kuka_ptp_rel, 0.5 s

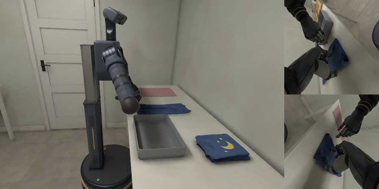R joints 25 48 -95 140 -16 -58 8, 259 -52 84, 54 -4 -84, 8 100 0, 28, tips 15 17 125, 15 76 126, 6 43 74, -10 40 66, -21 39 60. L joints 24 62 -93 143 -18 -49 11, 257 108 86, 54 5 -84, -10 100 0, 27, tips 15 -18 124, 15 -76 126, 6 -43 74, -10 -40 66, -21 -39 60. Torso joints 783. Base. Camera 135 -1159 592, 12 93 -35, 99 -12 4

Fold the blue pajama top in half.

R: PTP_REL {A1 -0.59, A2 -0.43, A3 -1.33, A4 -3.52, A5 -2.71, A6 2.65, A7 2.11}
R: GRIP(21.0)
R: SET_thumb({thumb_x 0.0, thumb_y 4.5, thumb_z 0.4})
R: SET_index({index_x 0.0, index_y -3.9, index_z 0.0})
R: SET_middle({middle_x 0.0, middle_y 1.0, middle_z -0.4})
L: PTP_REL {A1 -1.54, A2 -2.75, A3 -0.18, A4 -3.81, A5 -2.27, A6 0.80, A7 1.07}
L: GRIP(13.1)
L: SET_thumb({thumb_x 0.1, thumb_y -7.4, thumb_z -0.7})
L: SET_index({index_x 0.1, index_y 8.1, index_z -1.1})
L: SET_middle({middle_x 1.1, middle_y 0.0, middle_z -0.1})
L: SET_ring({ring_x 0.1, ring_y -0.5, ring_z -0.9})
